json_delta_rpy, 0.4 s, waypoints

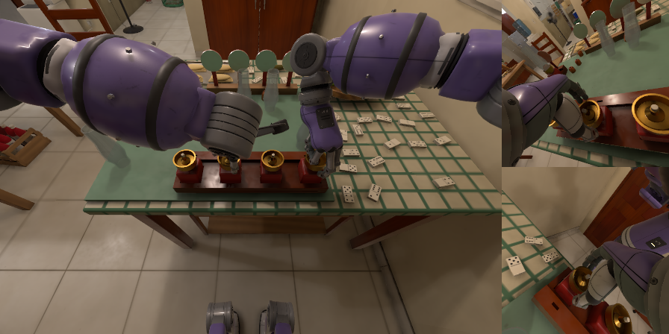R 448 -163 120, -1 1 -100, -96 -30 1, 65, tips 15 7 124, 24 87 125, 6 87 126, -10 40 66. L 452 58 121, 1 -1 -100, -89 -46 0, 65, tips 15 -7 124, 24 -87 126, 7 -87 126, -10 -40 66. Base. Head 0 56. Camera 174 0 483, 57 0 -83, 0 -100 0

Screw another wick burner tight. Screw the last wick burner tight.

{"right": {"position": {"x": -0.8, "y": -0.2, "z": -1.3}, "rotation": {"roll": 0.0, "pitch": -0.3, "yaw": 1.7}, "grip": 0.65, "thumb": {"thumb_x": 0.0, "thumb_y": 2.6, "thumb_z": 0.0}, "index": {"index_x": 0.0, "index_y": -2.6, "index_z": 0.0}, "middle": {"middle_x": 0.0, "middle_y": -2.6, "middle_z": 0.0}, "ring": {"ring_x": 0.0, "ring_y": -0.3, "ring_z": 0.0}}, "left": {"position": {"x": -0.4, "y": -0.4, "z": -1.2}, "rotation": {"roll": 0.4, "pitch": 0.4, "yaw": 1.7}, "grip": 0.66, "thumb": {"thumb_x": 0.0, "thumb_y": -2.7, "thumb_z": 0.0}, "index": {"index_x": 0.0, "index_y": 2.1, "index_z": 0.0}, "middle": {"middle_x": 0.0, "middle_y": 2.6, "middle_z": 0.0}, "ring": {"ring_x": 0.0, "ring_y": -0.2, "ring_z": -0.7}}, "base": {"forward": 0.1, "left": 0.2, "turn_left": 0.0}, "head": {"pan": 0.0, "tilt": -0.1}}
